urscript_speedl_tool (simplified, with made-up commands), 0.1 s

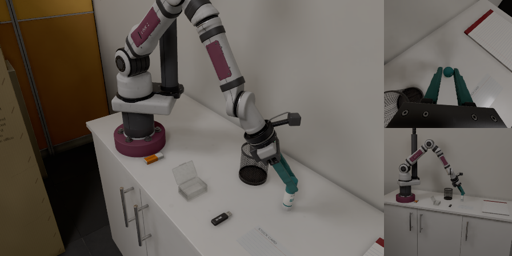R 244 502 578, 57 82 -11, -19 0 -98, 28. Camera 588, 0 52 86, 100 0 0

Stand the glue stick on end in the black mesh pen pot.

speedl(in_tool([0.000, 0.000, 0.000, 0.00, 0.00, 0.00]), a=5)
rq_move(200)
